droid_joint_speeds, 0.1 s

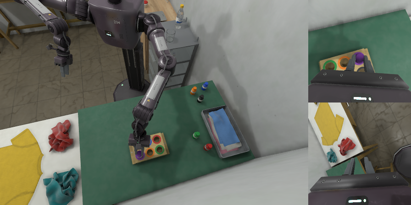R joints 139 60 -131 140 -71 -13 -111, 433 -244 207, 49 -9 -87, -87 -11 -48, 28. L joints 84 35 -91 48 -56 -12 -70, 749 350 105, 49 9 -87, 18 -98 0, 24. Torso joints 786. Base. Camera 875 441 996, -45 -10 -89, -27 96 3

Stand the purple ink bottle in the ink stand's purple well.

[0.00, 0.00, 0.00, 0.00, 0.00, 0.00, 0.00, 0.74, -0.03, -0.03, -0.01, -0.06, 0.05, 0.02, -0.02, 0.81, 0.000, 0.000, 0.000, 0.00]
